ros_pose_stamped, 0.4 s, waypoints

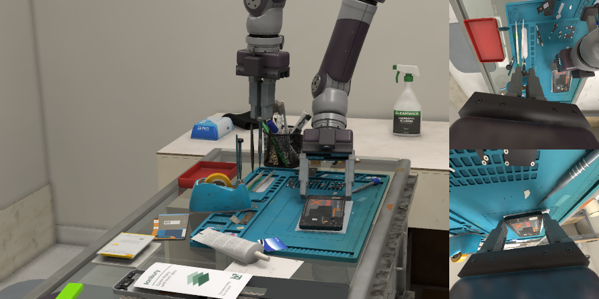R 401 73 25, -8 60 -80, -99 -14 0, 74. L 542 20 164, 4 2 -100, -97 24 -4, 14. Base. Camera 121 1414 486, 33 -91 -26, -94 -33 -3
right_pose: {position: {x: 0.4012, y: 0.0731, z: 0.0248}, orientation: {x: -0.716, y: 0.621, z: 0.239, w: 0.209}}
right_gripper: {position: 0.0744}
left_pose: {position: {x: 0.5420, y: 0.0203, z: 0.1636}, orientation: {x: -0.615, y: 0.788, z: -0.005, w: 0.023}}
left_gripper: {position: 0.0137}
base: {forward: 0.0000, left: 0.0000, turn_left: 0.000}

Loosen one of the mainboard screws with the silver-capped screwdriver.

right_pose: {position: {x: 0.4018, y: 0.0737, z: 0.0257}, orientation: {x: -0.713, y: 0.626, z: 0.237, w: 0.209}}
right_gripper: {position: 0.0687}
left_pose: {position: {x: 0.5237, y: 0.0506, z: 0.1657}, orientation: {x: -0.266, y: 0.964, z: 0.003, w: 0.013}}
left_gripper: {position: 0.0007}
base: {forward: 0.0003, left: -0.0004, turn_left: 0.000}
